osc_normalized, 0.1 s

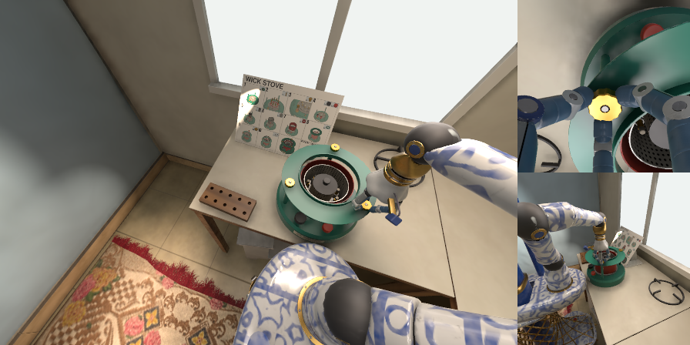R 352 -40 1007, 0 -1 -100, 43 90 -1, 23, tips 0 -19 146, 18 10 146, -17 9 145. Base. Camera 35 173 1514, 53 18 -83, 32 -95 -1

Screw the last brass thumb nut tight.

[0.000, 0.000, 0.000, -0.003, 0.001, -0.338, 0.89, 0.000, 0.000, 0.000, 0.000, 0.000, 0.000, 0.000, 0.000, 0.000, 0.000, 0.000, 0.000]
